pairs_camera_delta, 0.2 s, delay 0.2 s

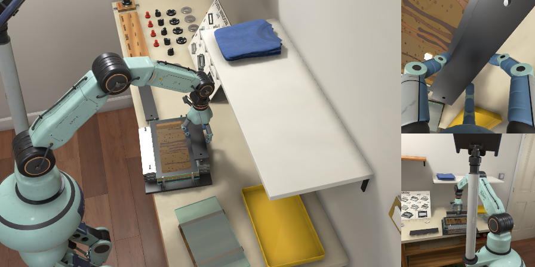R -7 1 1886, -4 69 73, 99 -9 13, 71, tips 0 -41 149, 36 26 148, -37 26 149. Base. Camera 1491, -3 -68 -73

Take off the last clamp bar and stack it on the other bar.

position x=-51 y=-54 z=+42 rotation rx=+0.0 ry=-0.9 rz=-1.0 grip=-15 thumb thumb_x=+0 thumb_y=+19 thumb_z=-4 index index_x=-4 index_y=-12 index_z=-1 middle middle_x=+4 middle_y=-10 middle_z=-1 | base forward=+0 left=+0 turn_left=+0.0
